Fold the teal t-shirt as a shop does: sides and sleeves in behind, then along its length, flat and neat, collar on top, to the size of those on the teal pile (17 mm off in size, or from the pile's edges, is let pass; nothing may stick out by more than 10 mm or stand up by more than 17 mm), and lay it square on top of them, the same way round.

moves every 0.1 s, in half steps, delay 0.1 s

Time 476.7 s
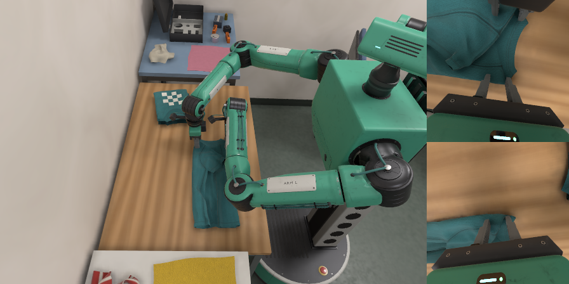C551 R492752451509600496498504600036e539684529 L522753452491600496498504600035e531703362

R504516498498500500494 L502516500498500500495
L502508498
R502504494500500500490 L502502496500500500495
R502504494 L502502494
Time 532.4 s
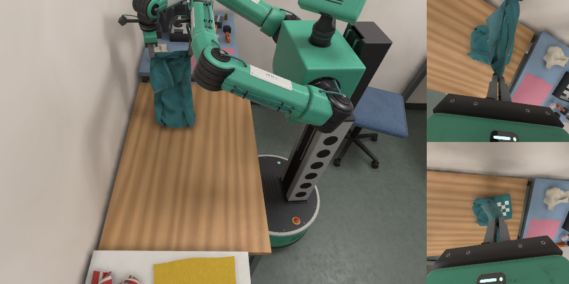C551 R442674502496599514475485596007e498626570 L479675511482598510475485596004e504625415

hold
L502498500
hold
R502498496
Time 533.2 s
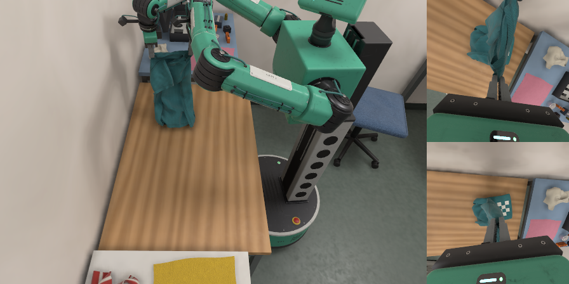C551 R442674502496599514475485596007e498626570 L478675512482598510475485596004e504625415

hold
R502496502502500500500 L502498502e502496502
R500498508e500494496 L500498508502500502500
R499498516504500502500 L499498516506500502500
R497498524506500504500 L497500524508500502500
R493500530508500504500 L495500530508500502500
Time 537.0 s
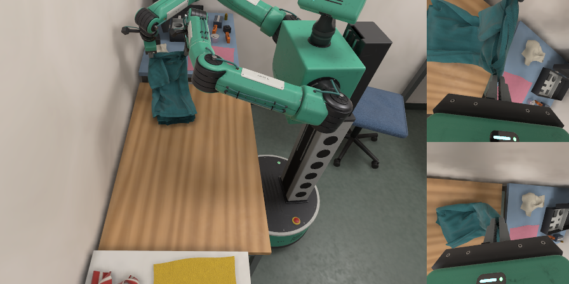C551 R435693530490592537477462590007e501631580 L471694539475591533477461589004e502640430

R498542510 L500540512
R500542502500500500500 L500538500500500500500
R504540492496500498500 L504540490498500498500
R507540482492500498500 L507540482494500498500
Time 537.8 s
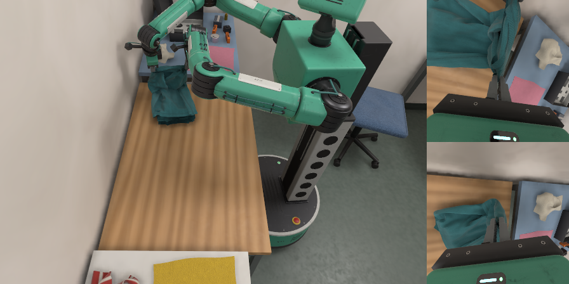C551 R436711527492595531477468592007e499639581 L472712537476593527476467592004e500648431

R511534466488498498500 L511532464488500496500e498508494
R511532464488498498500 L511532466488500496500e498506498
R511532466488500496500 L511532466488500498500e498508496
R511534466488500496500 L511534466490500498500e498510494
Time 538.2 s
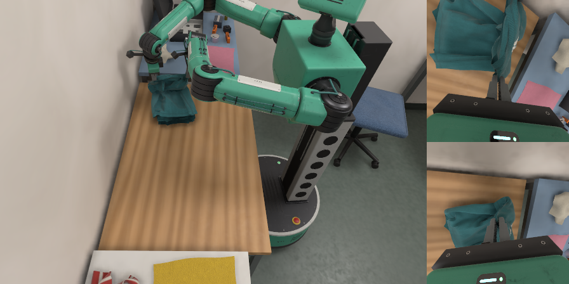C551 R438718520493597523476476594007e497644580 L474719530479596519476476594004e500649430

R509536468490500498500 L511536466490500496500
R509536468490500498500 L511534468488500496500
R509534470488500498500 L511534468488498496500
R511536470488500496500 L511534470488498496500
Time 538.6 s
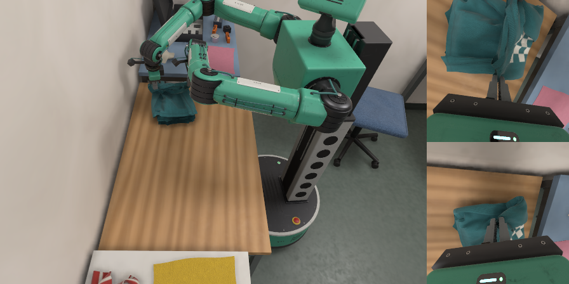C551 R439726514496599515475484596007e496649578 L475727523481598511475484596004e500651428

R511536470488500496500 L509536470488500498500
R509534472488500498500 L509534472490500498500
R507532474488500498500 L507532474490500496500
R507526480492500498500 L505524480490500496500
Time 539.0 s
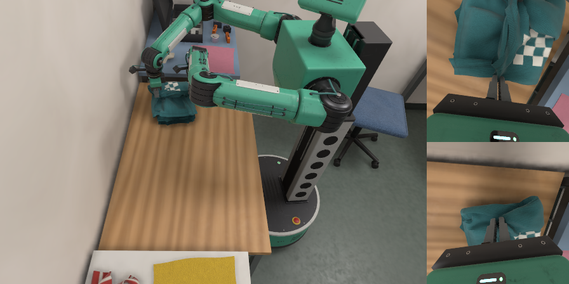C551 R441734508498600507475493597007e495655577 L477735517483598503475492596004e499654428

R506518486494500498500 L506518486
R504508492496500500500 L506508492496500500500
hold
hold
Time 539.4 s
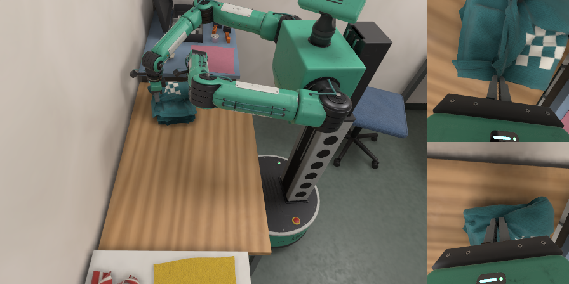C551 R441738506499600503475497597007e495658577 L478739515484599499475497597004e499656428

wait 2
R500496500 L502496500
R500488508 L500488506
R499476516498500500500 L499476516498500500500e505486520
R497462526e509480518 L499462526496500500500
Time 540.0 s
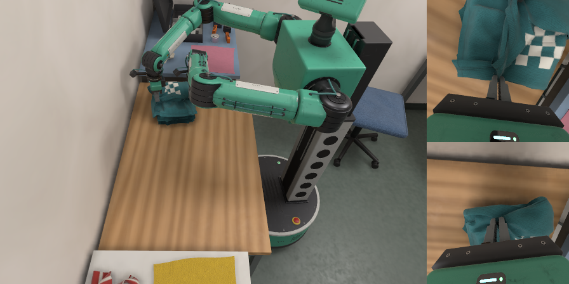C551 R441737506499600503475497597007e495658578 L477738516484599499475497597004e499656429

R497452532496500498500 L497450532496500500500
R497440534 L497442534496500498500
R497438530496500498500 L497438532
R495432530 L497434532498500500500
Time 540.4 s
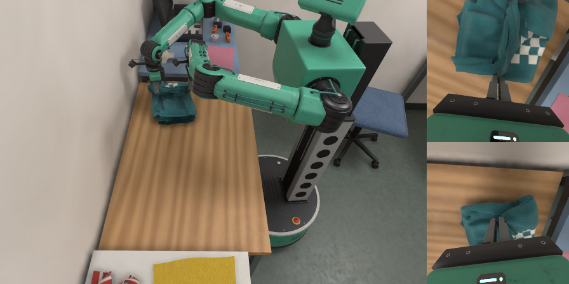C551 R440728513500600501475499597007e498653583 L476729522485599496475500597004e501651436

R497432530 L497434530
R499430528 L499430528e513468530
R501428522 L499430522
R500426512 L500428512
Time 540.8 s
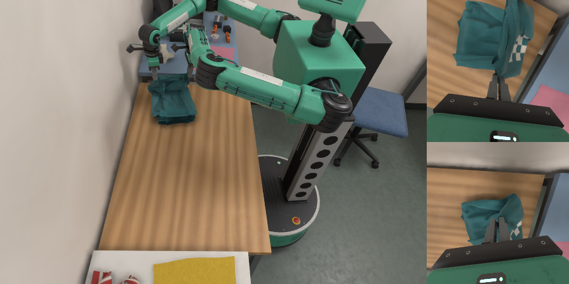C551 R439714519500600499475501597007e501648588 L475715529485599496475500597004e503645442

R502428502 L502428502
R504426492 L504426492
R505424484 L506426486e506462492
R507426480 L507428480e506460488
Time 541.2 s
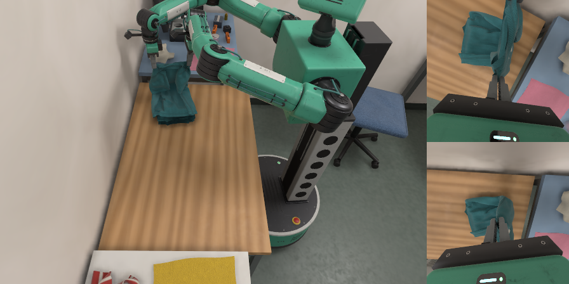C551 R439699521500600499475501597007e503642589 L475700530485599496475500597004e505638442

R509430476e497466480 L509430476
R509432472 L509434470
R509436464 L511438466
R511438458 L513438458
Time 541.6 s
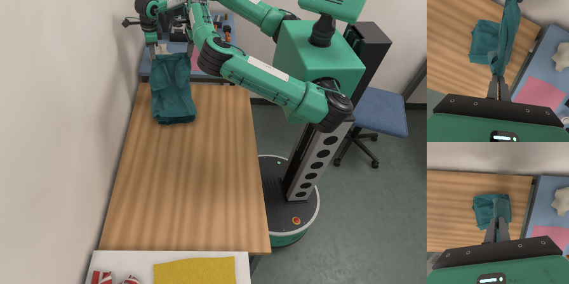C551 R440685516500600500475500597007e503634586 L476686526485599496475500597004e506630438

R512440454 L512440454
R514440451 L514440451
R514440451 L514440453e507466462
R514438453 L514440453498500500500
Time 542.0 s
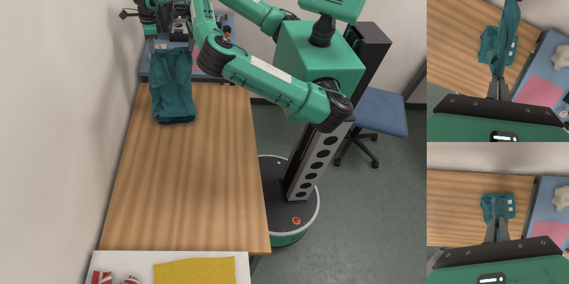C551 R442674509500600500475500597007e501628579 L478675518485599496475500597004e506623428

R514438453 L514440455
R514440453 L514442453
R514444451 L514444453
R516446449498500500500 L514446449
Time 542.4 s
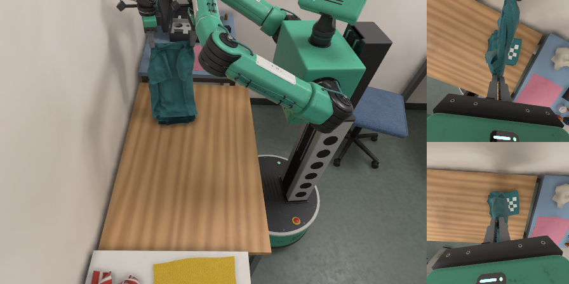C551 R444662499500600500475500597007e500622571 L481663509484599496475500597004e508616420

R516448447 L516450447
R518452445500502500500e498470450 L520450443
R520452443 L522452441498502498500
R522456441500504502500 L522456437498504498500e514480445
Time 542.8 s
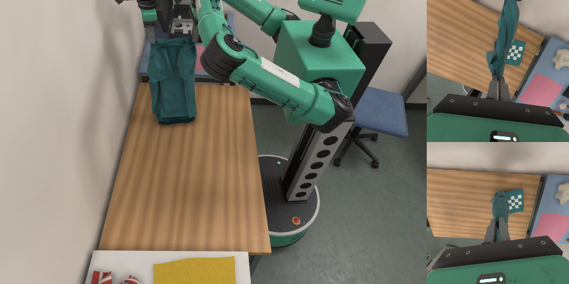C551 R447650488500600499476501597007e499616562 L484651497484599496475500597004e510612410

R522462439 L522464435e518482441
R522472439500504500500 L524474435500502500500e528472435
R522484439500504500500 L524484433500504500500e528474435
R522492439500504500500 L524490433500504500500e522488435
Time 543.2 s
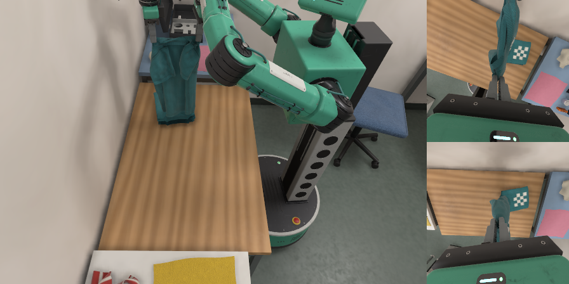C551 R451643477500600500478500597007e500611552 L487644486485599496477501597004e514607398

R524496439498504500500 L524496435500504498500e516504435
R524498439498506500500 L524498435500506498500
R522498439500506500500 L524498435498506500500
R524498439500506500500 L526498433498506500500
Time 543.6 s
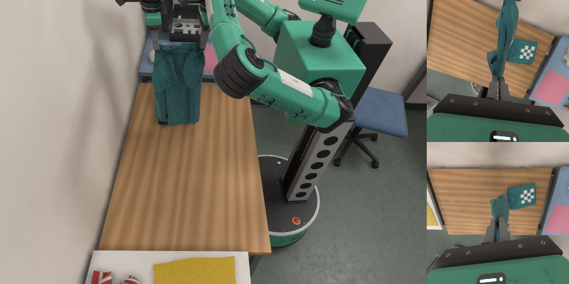C551 R455642464500600499481501598007e499610542 L492643472485599497480500598004e519605384

R526498439 L528500431
R526498439498504500500 L528500433500504498500
R526500439500506500500 L528500433500506500500
R526502439500506500500 L526500433500506500500
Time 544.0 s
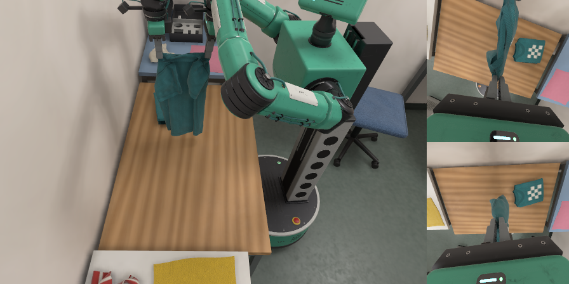C551 R460642450500600499485501599007e500609532 L497643456484599497484500599004e523608370

R526502439500506502500 L528500431498506500500e534516437
R526502443500506502500 L528500435498506498500e536514441
R524500449 L526500441e542506445
R519500459498504500500 L520500453500502500500e544496454
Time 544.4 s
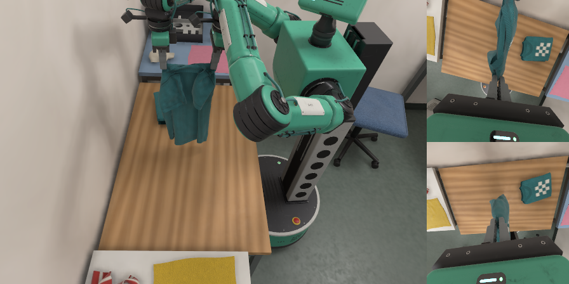C551 R465642437500600500489500599007e502609521 L502643441484599498489500599004e530612356

R513500472 L515500467500502500500e535496467
R510500488 L510498486
L504498498
L502498504498502500500
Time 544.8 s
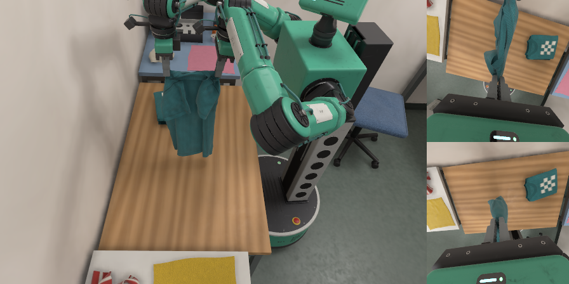C551 R468643430500600500491500600007e503609515 L505644433484599499490500600004e537611349

hold
hold
hold
L502498502
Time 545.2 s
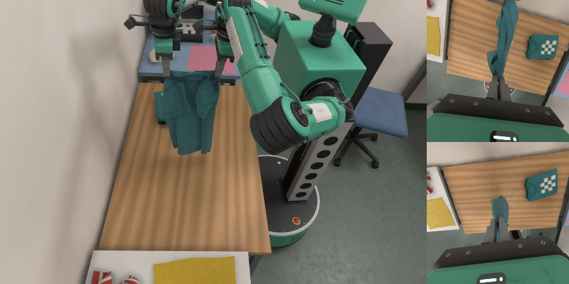C551 R468643430500600499491501600007e503609515 L505644433484599498491500600004e537611349

L500498504
R502498506 L500498506
hold
hold
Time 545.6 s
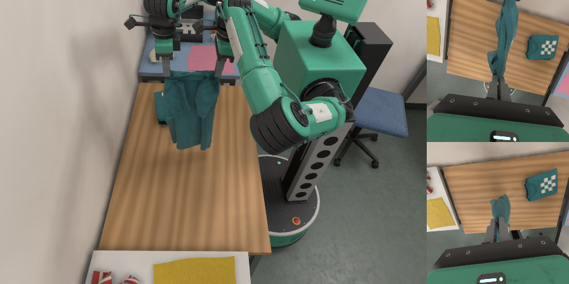C551 R468643430500600499491501600007e503609515 L505644434484599498491500600004e537611349

R502498504
hold
hold
L502498504
